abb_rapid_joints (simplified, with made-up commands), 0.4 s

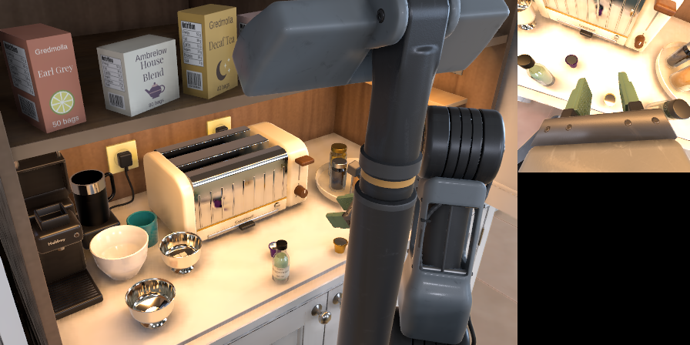R joints 23 5 137 95 49 24, 472 -24 134, 72 51 -47, 67 -67 31, 45. Torso joints 521. Camera -387 348 732, 86 -19 -48, -21 -98 0
MoveAbsJ [23.5,5.1,136.5,95.2,49.2,23.7], v10, fine, tool0;
g_MoveTo 44.8;
Set_torso [521.2];

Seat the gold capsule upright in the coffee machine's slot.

MoveAbsJ [29.5,15.6,134.7,99.6,55.9,30.5], v150, fine, tool0;
